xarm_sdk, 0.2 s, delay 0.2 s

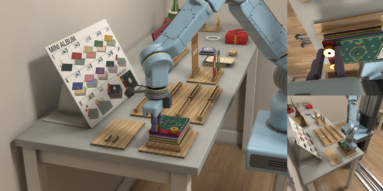R 429 363 69, 0 0 -100, 5 -100 0, 24. Camera 28 1584 683, 32 -87 -38, -94 -33 -2
arm.set_servo_cartesian([429.3, 362.8, 69.3, -179.9, 0.2, 2.8])
arm.set_gripper_position(281)

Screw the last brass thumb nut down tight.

arm.set_servo_cartesian([421.5, 365.9, 69.2, -179.9, 0.1, -34.5])
arm.set_gripper_position(217)
